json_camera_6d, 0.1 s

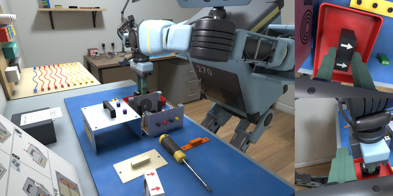R -8 -201 798, 45 66 -60, -88 20 -44, 0. L -23 -33 778, 1 92 40, -48 -35 81, 27. Base. Camera 365, -1 -92 -40
{"right": {"position": [-0.008, -0.201, 0.798], "rotation": [0.170, -0.721, -0.672, -0.876, 0.202, -0.438], "gripper": 0.000}, "left": {"position": [-0.023, -0.033, 0.778], "rotation": [-0.877, 0.200, -0.436, -0.480, -0.348, 0.806], "gripper": 0.027}, "base": [0.000, 0.000, 0.000]}

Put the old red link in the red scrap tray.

{"right": {"position": [-0.008, -0.202, 0.798], "rotation": [0.170, -0.721, -0.672, -0.876, 0.202, -0.438], "gripper": 0.000}, "left": {"position": [-0.015, -0.055, 0.753], "rotation": [-0.877, 0.200, -0.436, -0.480, -0.348, 0.805], "gripper": 0.024}, "base": [0.000, 0.000, 0.000]}
